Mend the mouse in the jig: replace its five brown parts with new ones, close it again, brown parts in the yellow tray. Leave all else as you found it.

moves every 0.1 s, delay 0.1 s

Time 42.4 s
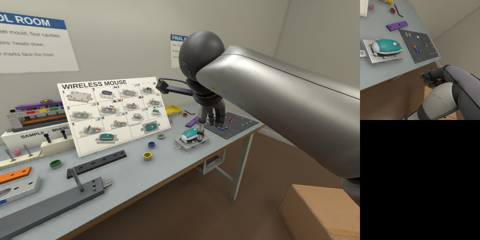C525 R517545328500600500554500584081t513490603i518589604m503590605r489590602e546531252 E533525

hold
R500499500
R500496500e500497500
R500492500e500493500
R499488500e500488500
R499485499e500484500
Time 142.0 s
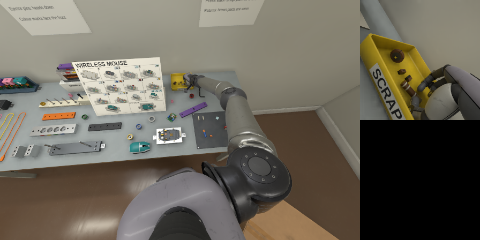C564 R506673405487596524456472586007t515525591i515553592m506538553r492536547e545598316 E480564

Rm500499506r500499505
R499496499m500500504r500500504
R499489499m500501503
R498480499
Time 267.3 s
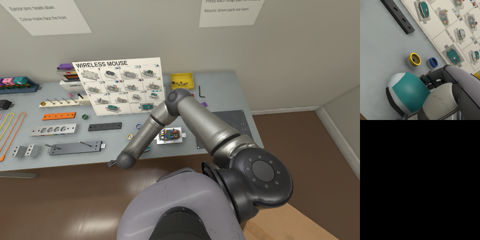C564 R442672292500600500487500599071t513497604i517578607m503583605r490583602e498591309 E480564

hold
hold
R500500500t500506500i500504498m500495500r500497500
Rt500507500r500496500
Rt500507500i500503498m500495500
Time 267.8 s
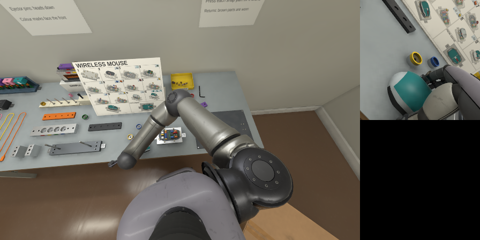C564 R442672292500600500487500599068t513499604i518579607m503581605r490581602e497591309 E480564

Rt500507500i500503498m500495500r500496500
Rt500507500i500503498m500495500r500496500
Ri500504498m500495500r500496500
Rt500501500i500508498m500498500r500496500
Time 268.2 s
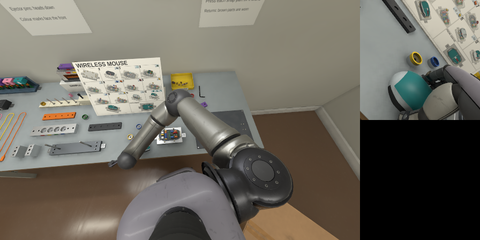C564 R442672292500600500487500599059t513506604i517579607m503575605r490576602e497591309 E480564

Rt500514500i500501500m500496500r499500500
Rt501529495i500491501m500492499
Rt502539490i500481502m500488498
R500499499t502535491m501485498r501494500
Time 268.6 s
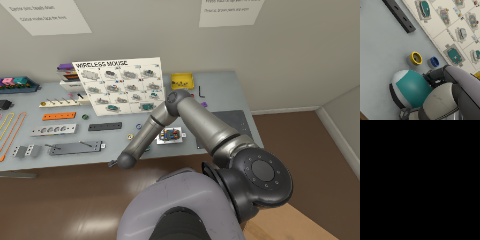C564 R442672292500600500487500599055t514510604i517579607m503577605r489576602e497591309 E480564

R500495500t502535490i500484501m501482498r501492500
R501489500
R505478502
R512469504t501536489e514482513
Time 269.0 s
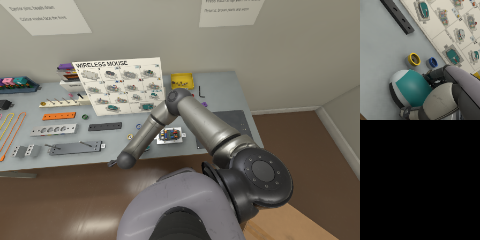C564 R442670292500600499487501599053t514511605i518578607m503576605r490575603e498590309 E480564

R526467510e526478519
R539470515e537476522
R550475520500501500500e546475522
R554479521e552475520
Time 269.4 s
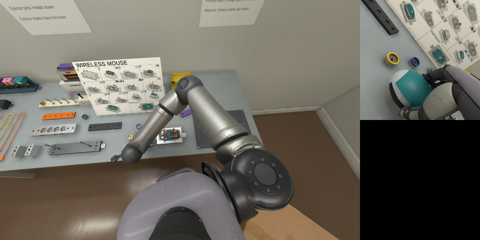C564 R452659296499600500487500599053t514511605i518578607m503576605r490575603e505583315 E480564

R556481521500501499500e555475516
R555483521e556476512
R550484519t499536489e555478506
R543489516
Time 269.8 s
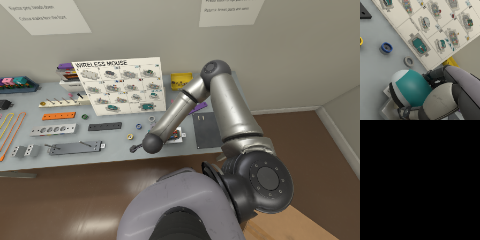C564 R471653304500600499488500599053t514511605i518578607m503576605r490575603e524574321 E480564

R530497511
R517507506
R507519503
R502527501
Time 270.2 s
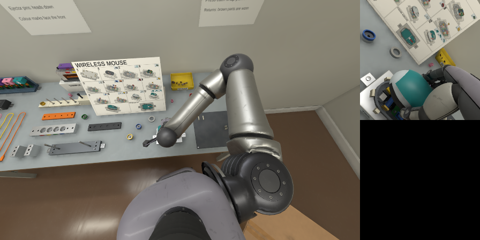C564 R481652308500600499488501599053t513511605i518578607m503576605r490575602e537570322 E480564

R500527500
R499522499
R499513499
hold
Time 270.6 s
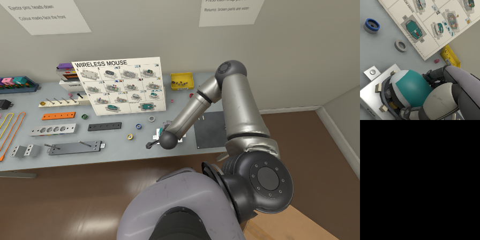C564 R481661308500600499488501599053t513511605i518578607m503576605r490575602e535575322 E480564

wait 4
R499499499
hold
hold
R499502498500499500500
R499505496499498499500
R499507496
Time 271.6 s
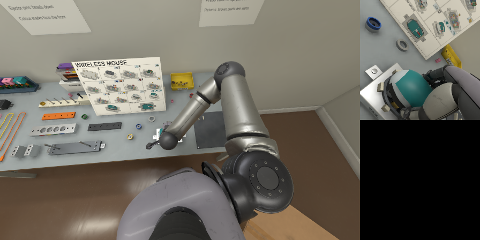C564 R481662308500600499488501599053t513511605i518578607m503576605r490575602e535576322 E480564

R499507498
R500509499
R500510499
R500512499
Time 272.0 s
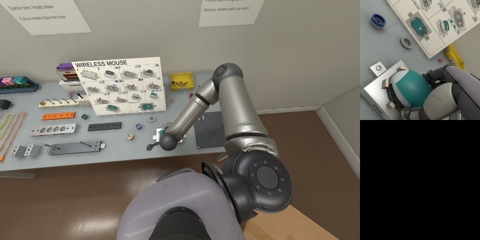C564 R481664307501600499486501599053t513511605i518578607m503576605r490575602e534577322 E480564

R500514499
R500514499t503537489i499483501m500485498r500495500
hold
hold
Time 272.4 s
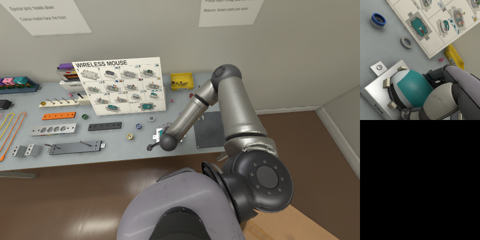C564 R481665308500600500486500599054t512510605i517578607m503576605r489575602e533578323 E480564

hold
hold
R500508499e503508499
R500503499e504505499
R500499500e505500500
